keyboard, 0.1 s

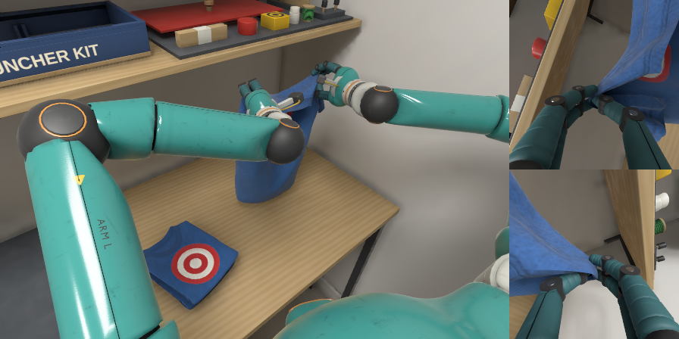R 178 325 770, -34 14 93, 28 -93 25, 0, tips 0 -8 146, 12 1 146, -12 0 146. L 0 318 635, -23 13 96, 36 93 -4, 0, tips 0 3 145, 12 -3 146, -12 -5 147. Base. Camera 738, 2 65 76, 100 -3 0

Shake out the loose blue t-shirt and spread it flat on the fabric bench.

-
